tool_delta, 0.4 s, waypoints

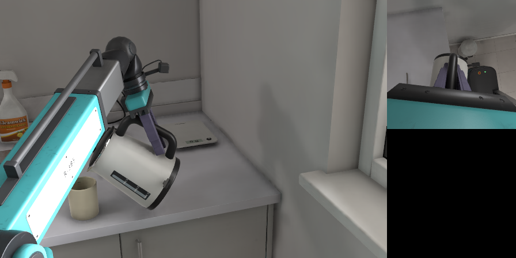R -101 557 1219, 30 95 0, -1 1 -100, 23. Camera 756, -1 38 92, 100 2 0

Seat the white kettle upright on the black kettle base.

R486501475500518501478
